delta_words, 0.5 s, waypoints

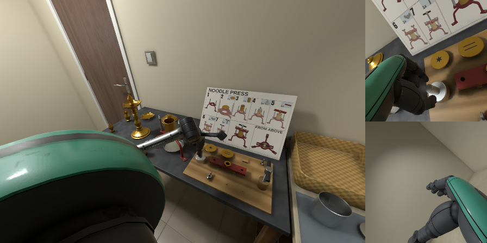R 545 143 -231, 12 -11 99, 97 -21 -14, 96, tips 15 -12 123, 21 106 124, 4 106 125, -13 107 122, -28 104 102. L 47 446 440, 0 100 0, -28 0 -96, 18, tips 15 -24 124, 15 -70 126, 6 -44 74, -10 -40 66, -21 -39 60. Base. Head 52 29. Camera 520, -4 53 84, 100 8 0

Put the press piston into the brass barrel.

R right 0 L right 1 down 5 tipaway 0 close 4t500496500i500506500m500500500r500500500l500500500 B500500500
